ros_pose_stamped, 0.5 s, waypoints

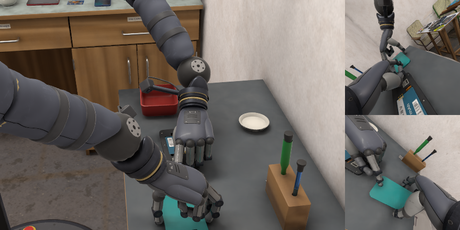R 486 -300 896, 0 0 -100, 98 20 0, 74, tips 15 4 125, 24 94 126, 6 92 125, -10 41 66, -21 39 59. L 483 -166 872, 1 -35 -94, -2 94 -35, 0, tips 32 -78 94, 29 -110 121, 5 -40 64, -10 -37 59, -22 -38 55. Base. Camera 509 -868 1489, -6 83 -56, 100 7 -1
right_pose: {position: {x: 0.4855, y: -0.2998, z: 0.8957}, orientation: {x: -0.632, y: -0.775, z: -0.001, w: 0.003}}
right_gripper: {position: 0.0741}
right_thumb: {thumb_x: 0.0153, thumb_y: 0.0038, thumb_z: 0.1251}
right_index: {index_x: 0.0236, index_y: 0.0939, index_z: 0.1260}
right_middle: {middle_x: 0.0062, middle_y: 0.0918, middle_z: 0.1254}
right_ring: {ring_x: -0.0098, ring_y: 0.0406, ring_z: 0.0655}
right_little: {little_x: -0.0215, little_y: 0.0393, little_z: 0.0589}
left_pose: {position: {x: 0.4826, y: -0.1664, z: 0.8725}, orientation: {x: -0.012, y: 0.984, z: -0.176, w: 0.003}}
left_gripper: {position: 0.0000}
left_thumb: {thumb_x: 0.0323, thumb_y: -0.0785, thumb_z: 0.0942}
left_index: {index_x: 0.0292, index_y: -0.1104, index_z: 0.1209}
left_middle: {middle_x: 0.0052, middle_y: -0.0403, middle_z: 0.0638}
left_ring: {ring_x: -0.0101, ring_y: -0.0372, ring_z: 0.0588}
left_little: {little_x: -0.0219, little_y: -0.0378, little_z: 0.0545}
base: {forward: 0.0000, left: 0.0000, turn_left: 0.000}

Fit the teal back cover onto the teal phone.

right_pose: {position: {x: 0.4872, y: -0.2999, z: 0.8953}, orientation: {x: -0.618, y: -0.786, z: -0.001, w: 0.003}}
right_gripper: {position: 0.0798}
right_thumb: {thumb_x: 0.0153, thumb_y: -0.0006, thumb_z: 0.1246}
right_index: {index_x: 0.0233, index_y: 0.0925, index_z: 0.1268}
right_middle: {middle_x: 0.0061, middle_y: 0.0945, middle_z: 0.1254}
right_ring: {ring_x: -0.0099, ring_y: 0.0402, ring_z: 0.0659}
right_little: {little_x: -0.0214, little_y: 0.0392, little_z: 0.0599}
left_pose: {position: {x: 0.4827, y: -0.1666, z: 0.8720}, orientation: {x: -0.016, y: 0.984, z: -0.175, w: 0.004}}
left_thumb: {thumb_x: 0.0329, thumb_y: -0.0783, thumb_z: 0.0949}
left_index: {index_x: 0.0292, index_y: -0.1103, index_z: 0.1209}
left_middle: {middle_x: 0.0053, middle_y: -0.0403, middle_z: 0.0637}
left_ring: {ring_x: -0.0102, ring_y: -0.0373, ring_z: 0.0586}
left_little: {little_x: -0.0215, little_y: -0.0378, little_z: 0.0545}
base: {forward: 0.0007, left: -0.0001, turn_left: 0.001}
